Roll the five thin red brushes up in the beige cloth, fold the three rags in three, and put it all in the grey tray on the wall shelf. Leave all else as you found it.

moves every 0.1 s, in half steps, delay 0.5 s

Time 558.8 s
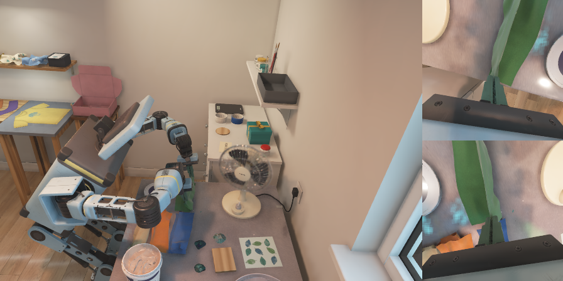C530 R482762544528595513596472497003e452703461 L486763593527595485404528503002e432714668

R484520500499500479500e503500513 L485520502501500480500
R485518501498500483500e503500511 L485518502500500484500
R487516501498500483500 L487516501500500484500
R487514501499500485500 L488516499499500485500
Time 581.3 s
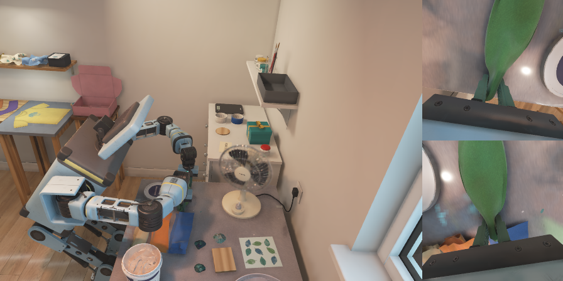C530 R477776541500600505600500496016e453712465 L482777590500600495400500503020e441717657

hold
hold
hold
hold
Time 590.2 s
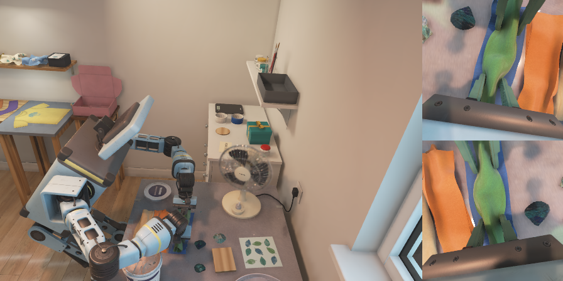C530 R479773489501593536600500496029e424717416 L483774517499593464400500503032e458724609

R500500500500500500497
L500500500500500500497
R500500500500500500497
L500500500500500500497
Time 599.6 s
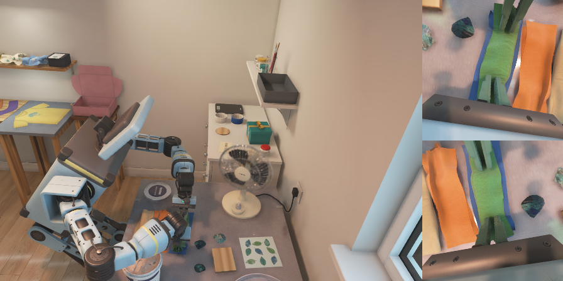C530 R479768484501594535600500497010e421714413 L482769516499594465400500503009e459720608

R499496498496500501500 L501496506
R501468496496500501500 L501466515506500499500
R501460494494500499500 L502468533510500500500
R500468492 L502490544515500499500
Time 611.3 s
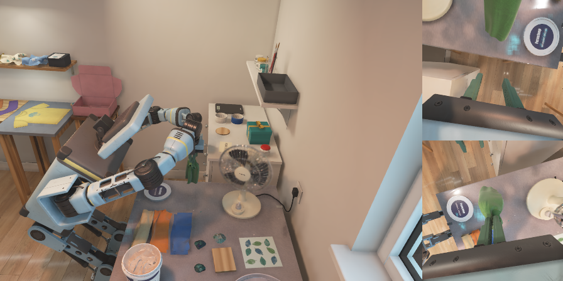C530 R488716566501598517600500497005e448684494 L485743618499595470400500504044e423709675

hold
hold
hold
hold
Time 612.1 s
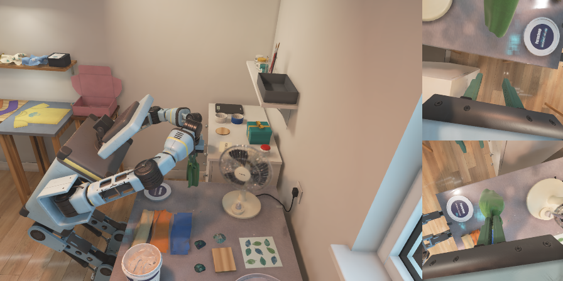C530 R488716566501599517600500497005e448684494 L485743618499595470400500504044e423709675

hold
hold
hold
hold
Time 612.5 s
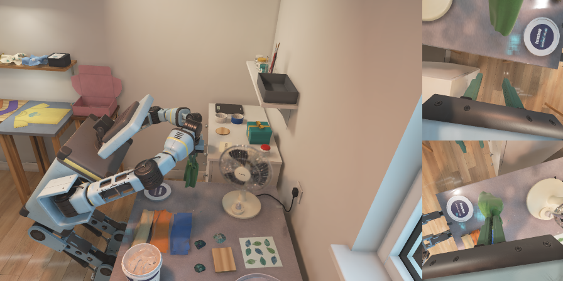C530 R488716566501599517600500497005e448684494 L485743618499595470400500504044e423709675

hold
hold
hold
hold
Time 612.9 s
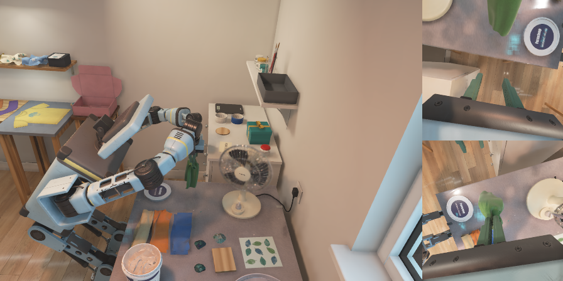C530 R488716566501599517600500497005e448684494 L485743618499595470400500504044e423709675

hold
hold
hold
hold
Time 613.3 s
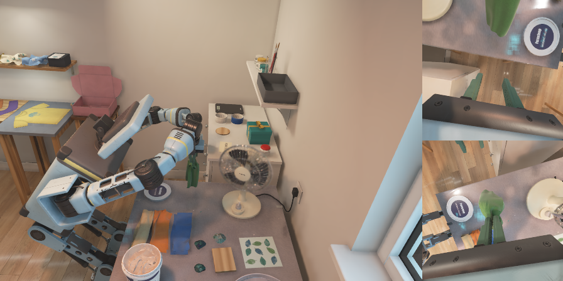C530 R488716566501599517600500497005e448684494 L485743618499595470400500504044e423709675

hold
hold
hold
hold
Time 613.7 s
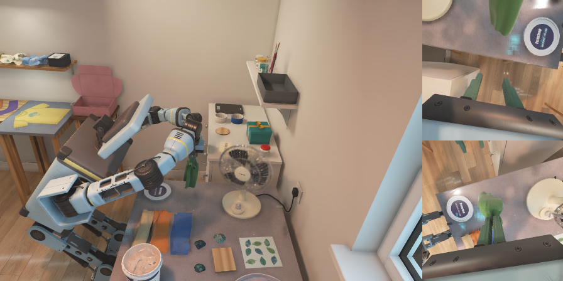C530 R488716566501599517600500497005e448684494 L485743618499595470400500504044e423709675

hold
hold
hold
hold
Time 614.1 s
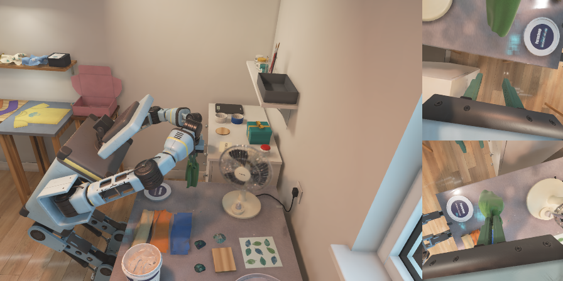C530 R488716566501599517600500497005e448684494 L485743618499595470400500504044e423709675

hold
hold
hold
hold
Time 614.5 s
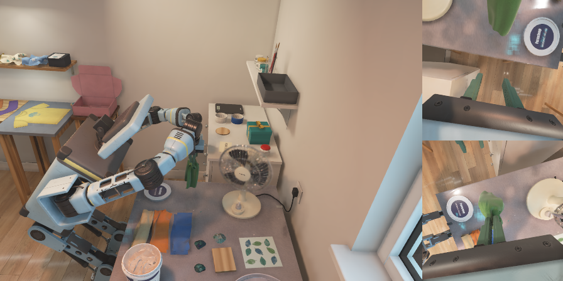C530 R488716566501599517600500497005e448684494 L485743618499595470400500504044e423709675

hold
hold
hold
hold
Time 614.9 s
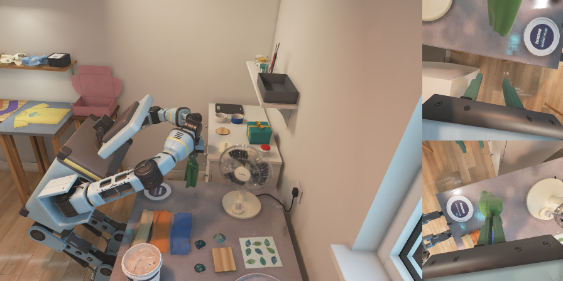C530 R488716566501599517600500497005e448684494 L485743618499595470400500504044e423709675

hold
hold
hold
hold
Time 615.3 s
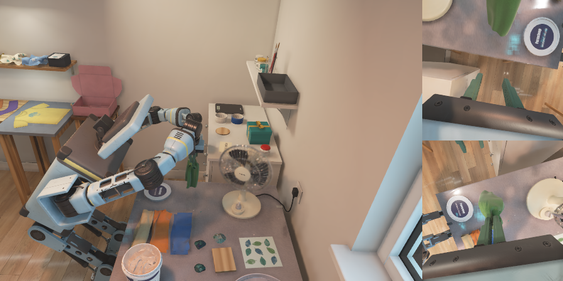C530 R488716566501599517600500497005e448684494 L485743618499595470400500504044e423709675

hold
hold
hold
hold
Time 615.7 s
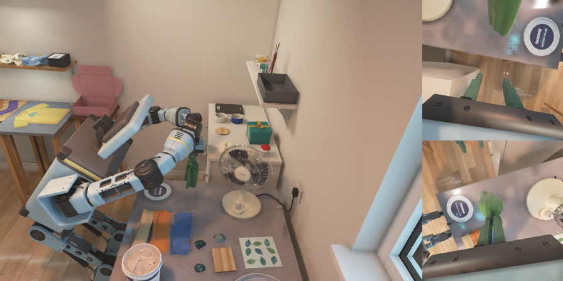C530 R488716566501599517600500497005e448684494 L485743618499595470400500504044e423709675

hold
hold
hold
hold
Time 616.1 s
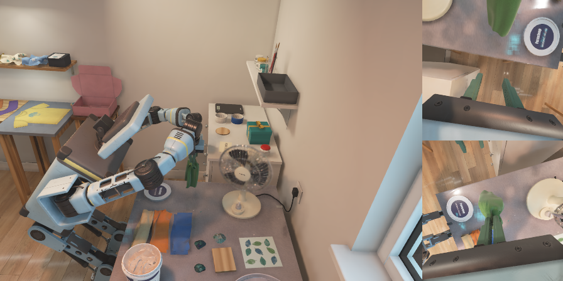C530 R488716566501599517600500497005e448684494 L485743618499595470400500504044e423709675

hold
hold
hold
R483500504
R463500507
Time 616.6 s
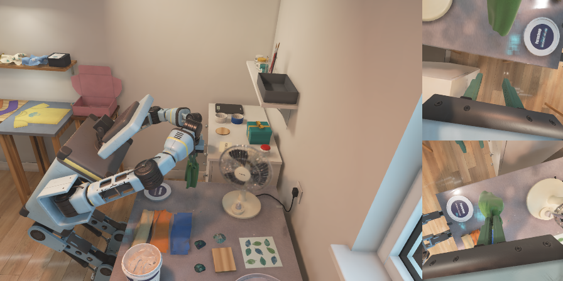C530 R488716566501599517600500497005e448684494 L485743618499595470400500504044e423709675

R455500507
R455500507
R459500506
R466500506
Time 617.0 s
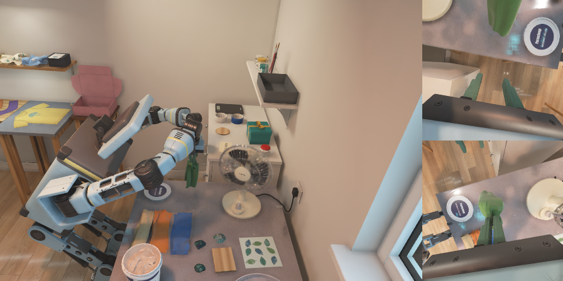C530 R487716566501599517600500497005e448684493 L485743618499595470400500504044e423709675

R481504502
R495512495
R513522483500500498500 L500502498
R527528474499500494500 L500504498502500500500
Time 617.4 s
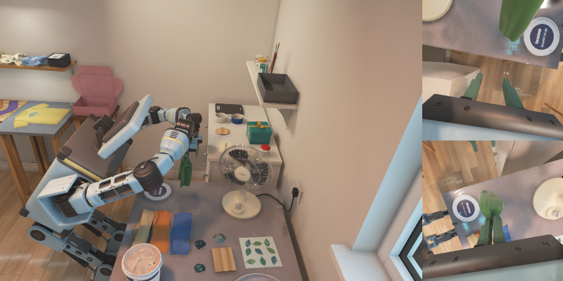C530 R477716568501599517600499497005e448683490 L485743618499595470400500504044e423709675

R537536468500500492500 L499504494504500501500
R542542463500500490500 L500506492506500499500
R543550459500500490500 L499508487506500499500
R543554459499500489500 L498510481
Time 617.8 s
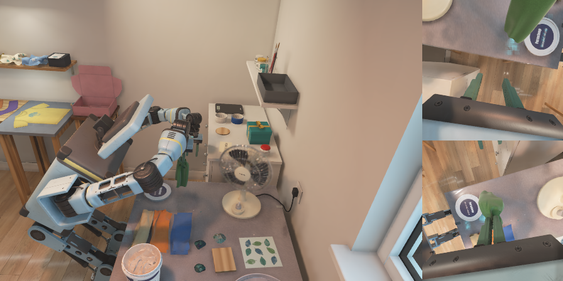C530 R476718567502599517600499497005e449685487 L485743618499595470400500504044e423709675

R543560459498500491500 L500512475504500501500
R543564461500500492500 L501514471506500499500
R543564461501500488500 L500516467506500499500
R540564463499500485500 L497518464
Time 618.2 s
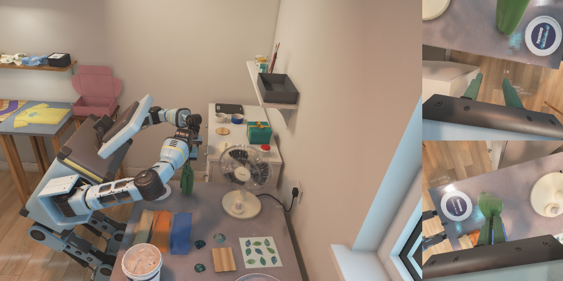C530 R484727559508598517600492497005e451689480 L485744616499596473400500504044e425709674

R540564464499500485500 L497518462504500499500
R537564466499500485500 L499518463504500499500
R535562465499500485500e499526471 L498516465504500501500
R532560469499500485500e498522475 L499516469504500501500
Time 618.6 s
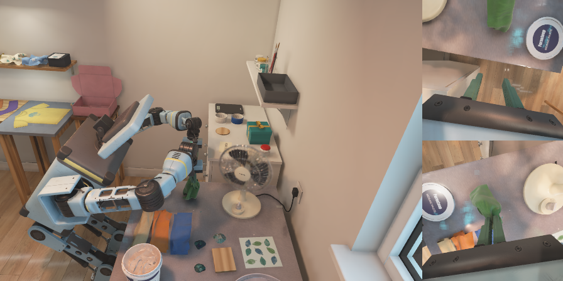C530 R494741551515597517599485497005e452696472 L485747610499597477400500504044e428709671

R530560470499500485500 L499516469504500499500
R527556474499500487500 L499516471504500499500
R516538483500500492500 L498512483
R507512496
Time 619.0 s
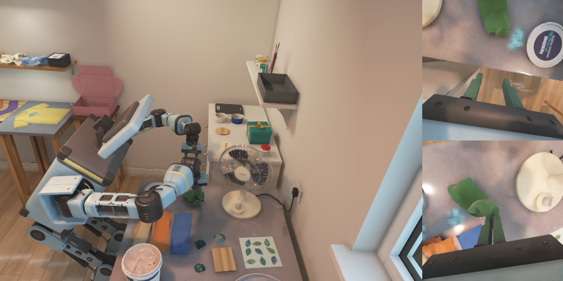C530 R502754543526595517597474497005e452703465 L485751602499598480400500503044e432710667

hold
hold
R503512495 L501510488502488500500
R506524491 L502520476504476501500
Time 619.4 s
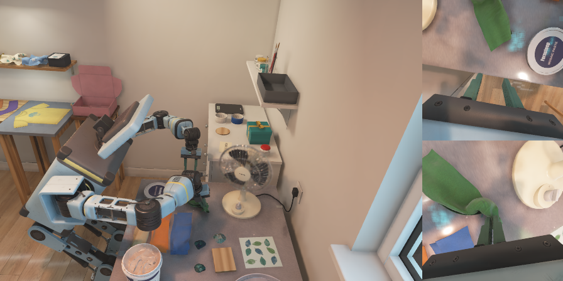C530 R507765538534593516594466497005e452708461 L485754597499598483400500503044e436711664

R509530488 L501524469506472499500e517496482
R509524490 L501520471504474499500
R504516493 L500512484502484499500
hold
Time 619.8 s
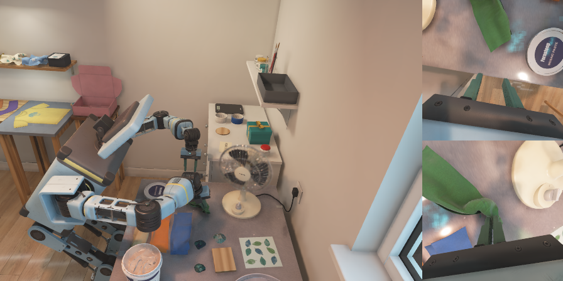C530 R508766538534593516594466497005e452709461 L485755596500599483400500500044e436711663

hold
hold
R496486499500500500538 L501508488501488502497
R490470498 L502514476503476503497
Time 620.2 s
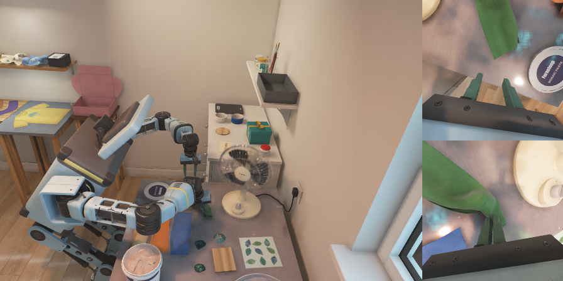C530 R509771535534592516594466497005e452712460 L485759590503599486401500483044e439711660

R486460490 L501518469506472501500
R482458483500500502500 L501518469506472499500
R472454470501500511500 L502520467504472501500
R463454460503498519500 L502520467504472501500
R459454451505498522500 L500522465503472503500
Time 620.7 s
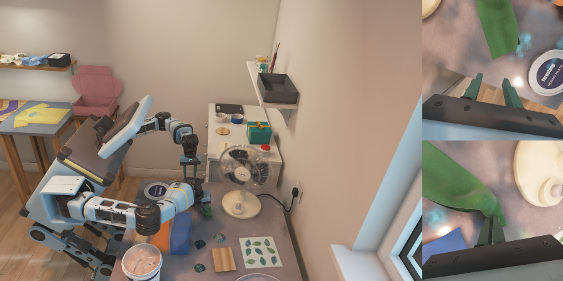C530 R509769535535592516594466497015e452710459 L485760589502599487403499477041e441711658

R455456448506500524500 L500524465503472503500
R451460449504500526500e476478455 L500526467503474503500
R456468454501500523500e480484464 L501524469504478501500
R472482472501500515500e489494479 L500514482502488500500
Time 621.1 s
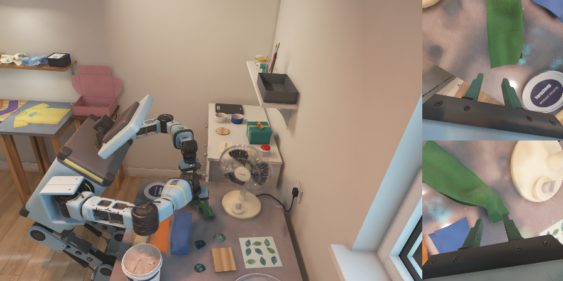C530 R503760531530594517595470497043e449706452 L486764582504600491410500457041e445712652

R490498489e496498493 L498508493
Re500498500
hold
hold
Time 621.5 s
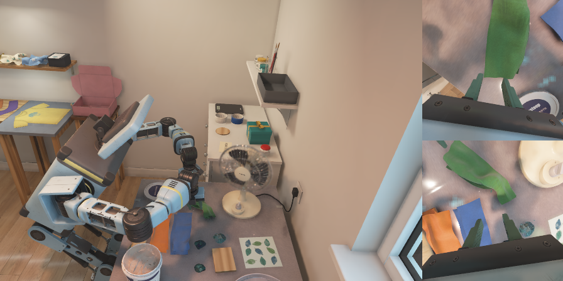C530 R494751520513597520599487497043e444702443 L486769575503600495420500440041e449714645

hold
hold
L500508500500498500500
L502514500500496500500
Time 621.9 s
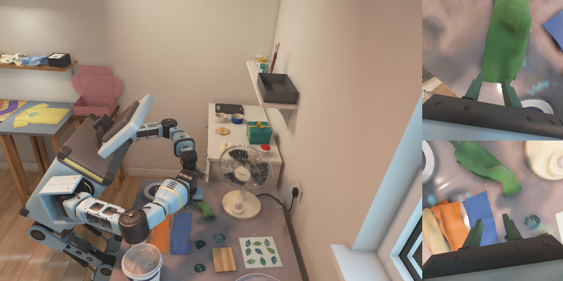C530 R491750517509597521600492497043e444702442 L486771573503600496422500437041e450715644

L502516500500494500500
L502516500
L500516500500498500500
L500514500
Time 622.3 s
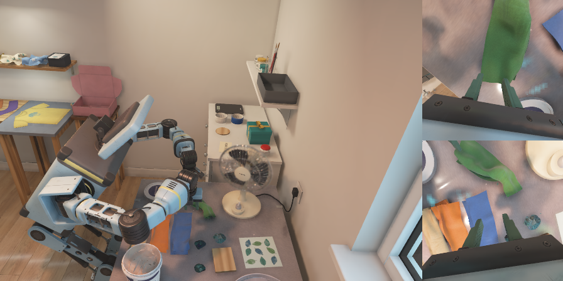C530 R491750517509597521600492497043e444702442 L486771573503600495422500437041e450715644

L500512500
L500512500
L500508502
L500508502
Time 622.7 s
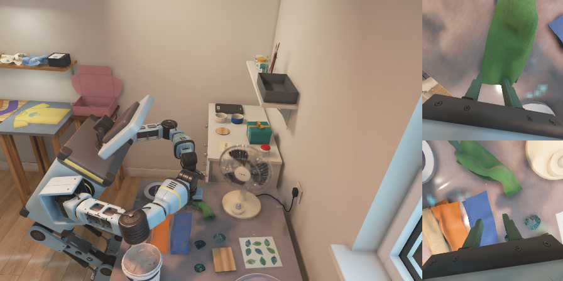C530 R491750517509597521600492496043e444702442 L486774573503600496424500435041e450717644

hold
hold
L500508502502500500497
hold
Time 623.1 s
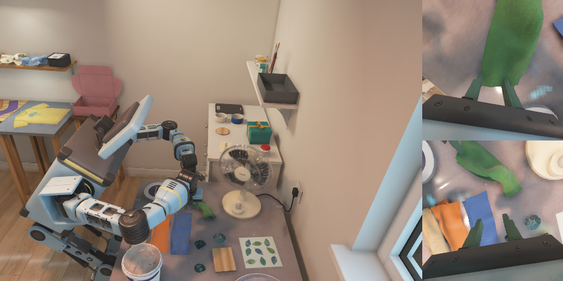C530 R491750517509597521600492496043e444702442 L486776573503600495424499435041e450718644

L500508502502498499497
hold
L501508502502500500497
hold
L500508502502500500497
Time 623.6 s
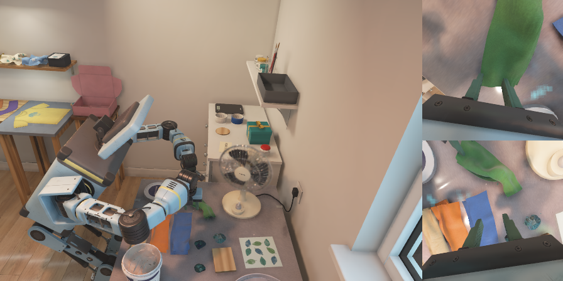C530 R491750517509597521600492496043e444702442 L486776573503600495424499435038e450718644

hold
L500508502500500498497
hold
L501508502502500500497
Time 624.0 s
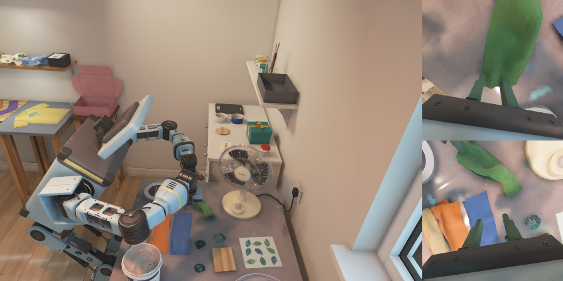C530 R491750517509597521600492496043e444702442 L486776573503600495425499434033e450718644

hold
L501508502502500500497
hold
L500508502502500500497
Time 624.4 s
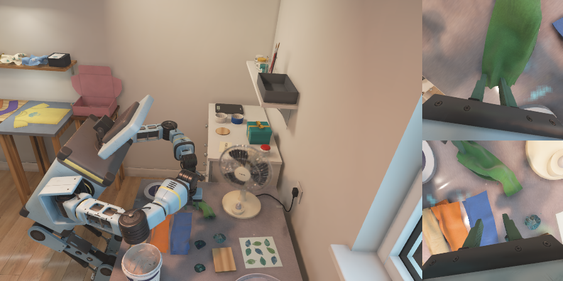C530 R491750517509597521600492496043e444702442 L486776573504600495425500434027e450718644

hold
L500508502502500500497
hold
L501508504500500500497
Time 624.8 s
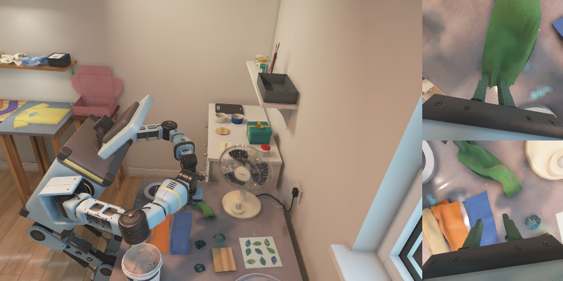C530 R491750517509597521600492496043e444702442 L486776573503600495425499434022e450718644

hold
L500508502502500500497
L500508502
L500508502502500500497
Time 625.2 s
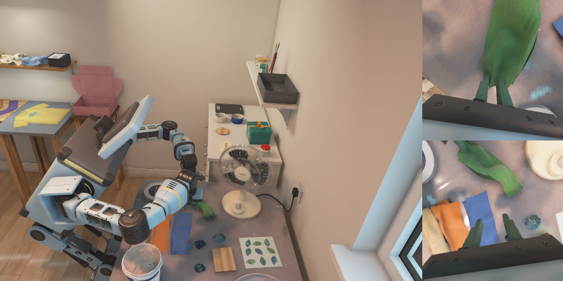C530 R491750517509597521600492496043e444702442 L486776573503600496425499434017e450718644

hold
L500508502500500500497
hold
L500508502502500500500
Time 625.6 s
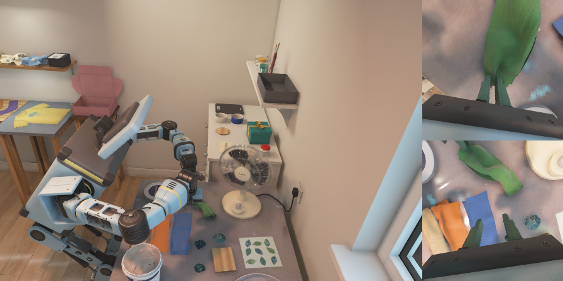C530 R491750517509597521600492496043e444702442 L486776573503600495425499434011e450718644

hold
hold
hold
R495502505500504500500 L501496504500500500497e497492505
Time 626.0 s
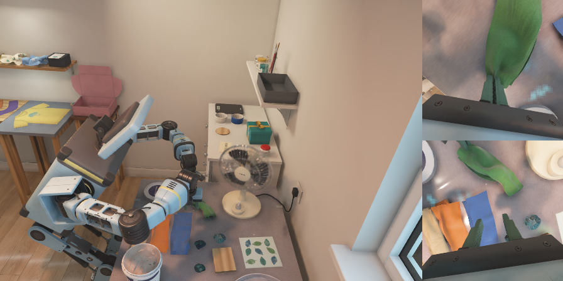C530 R491750517509597521600492496043e444702442 L486776573503600495425499434003e450718644

R491504510500510502500 L503482505499500498500e496484507
R488504516500512502500 L504470507497500497500
R485506517500512502500 L506466510497500497505
R485506521499516504500 L509460513497498497500
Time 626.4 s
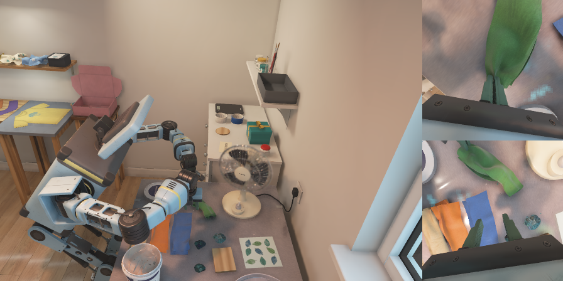C530 R491750517509597521600492496043e444702442 L486776573503600496425500434003e450718644

R482508524499520506500 L512458517497496497500
R478508530498524508500 L517456523497496497500
R478508532498524508500 L519454523497496495500
R478510532498524508500 L519456525497494495500
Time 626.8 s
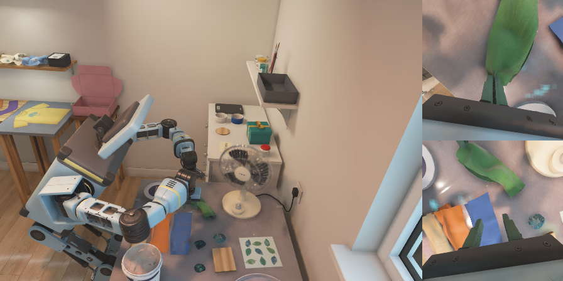C530 R489750520510598520599493489043e444701443 L487771575505600494425500434003e449715646

R480510532499524506500 L518460527497494497500
R480510532499522504500 L521466530497494497500
R480510532500522502500 L523474530499494498500
R482512533498524501500 L523480530499494498500
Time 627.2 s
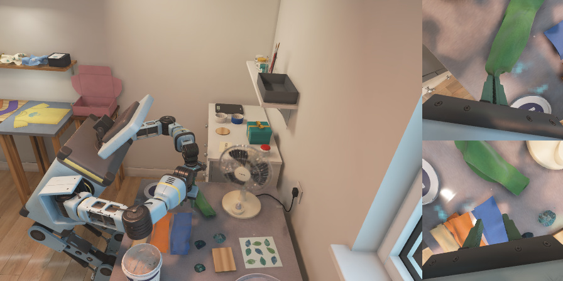C530 R484752526508598517596497472043e447701447 L490761579508599491426500432003e447711649

R482512533498524501500 L525480533499494498500
R482512531498522501500 L524482535499494498500
R483510529498520501500 L523484530499494498500
R489506518498514501500 L514490518
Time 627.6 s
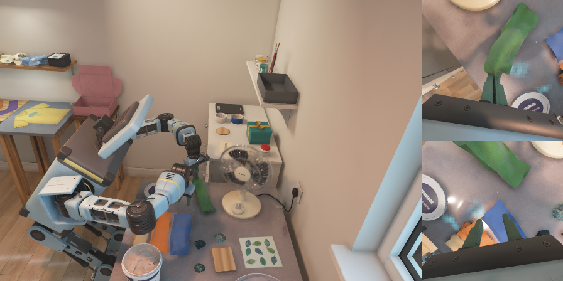C530 R480754533507599515590500456043e449700453 L494754585510599490430500429003e444708653

L506496508
R500500500
hold
hold
